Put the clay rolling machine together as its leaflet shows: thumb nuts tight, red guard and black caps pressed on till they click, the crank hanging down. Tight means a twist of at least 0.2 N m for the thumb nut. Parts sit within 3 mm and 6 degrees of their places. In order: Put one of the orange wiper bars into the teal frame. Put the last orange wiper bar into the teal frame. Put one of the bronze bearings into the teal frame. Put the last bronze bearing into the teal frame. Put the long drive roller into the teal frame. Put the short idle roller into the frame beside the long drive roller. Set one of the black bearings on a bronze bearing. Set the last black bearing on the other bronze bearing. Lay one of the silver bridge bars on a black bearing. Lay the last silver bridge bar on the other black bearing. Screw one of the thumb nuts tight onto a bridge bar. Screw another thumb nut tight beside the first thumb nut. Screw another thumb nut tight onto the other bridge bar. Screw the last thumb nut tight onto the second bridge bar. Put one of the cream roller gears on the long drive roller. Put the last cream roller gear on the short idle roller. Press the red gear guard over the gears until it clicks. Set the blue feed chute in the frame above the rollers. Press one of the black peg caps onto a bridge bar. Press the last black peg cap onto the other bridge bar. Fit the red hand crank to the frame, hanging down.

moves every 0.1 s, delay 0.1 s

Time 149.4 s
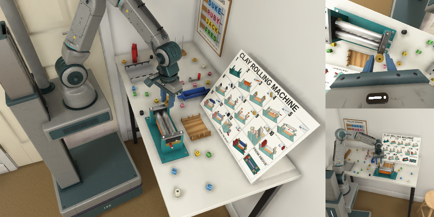C546 R501675424499600500425499566033e442578476

R500500500501444500500
R500500500501445500500
R500499500500445500500
R500499500500444500500
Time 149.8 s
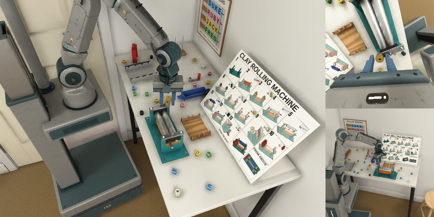C546 R501675424499600500401499489033e439575468

R500500500500444500500
R500500500500444500500
R500500500500444500500
R500500500500444500500
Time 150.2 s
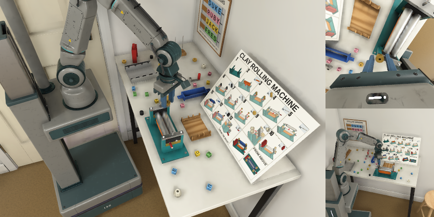C546 R501675424499600500442499419033e436573463

R500500500500445500500
R500500500500444500500
R500500500500444500500
R500500500500444500500e498499496
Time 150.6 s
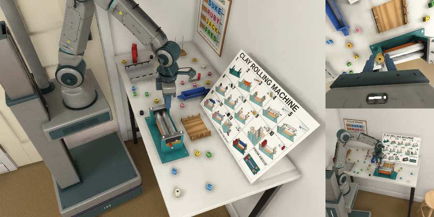C546 R501675424499600500521500402033e434572459

R500500501500444500500
R500500501500446500500
R499500499500454500500
R499499499500464500467
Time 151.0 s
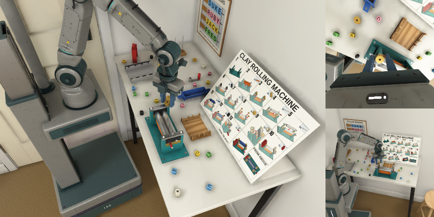C546 R501675424499600500586500449033e433572457

R500500500500479500500
hold
hold
R500500501500503500500
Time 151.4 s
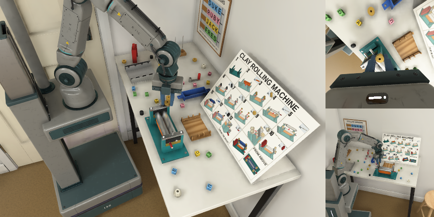C546 R501675424499600500598501481024e433572455

R500500501500515500500
R500500501500528500500
R500500500500540500500
R500500500500547500500
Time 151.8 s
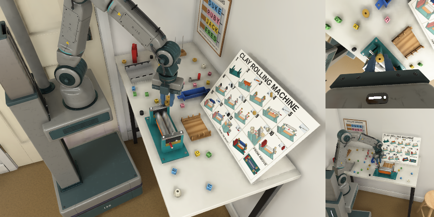C546 R501675424499600500592500461024e433572456

R500500500500549500500
R500500500500548500500
R500500500500541500500
R500500500500532500500
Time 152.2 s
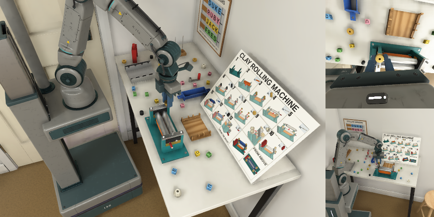C546 R501675424499600500545500410024e434572458

R500500500500518500500
R500500500500507500500
hold
hold
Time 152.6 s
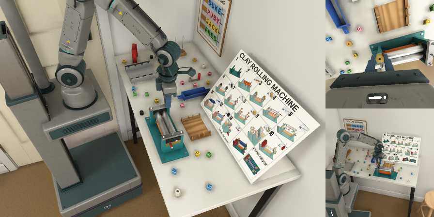C546 R501675424499600500515500401024e434572459

R500500500500511500500
R500500500500524500500
R500500500500534500500
R500500500500539500500
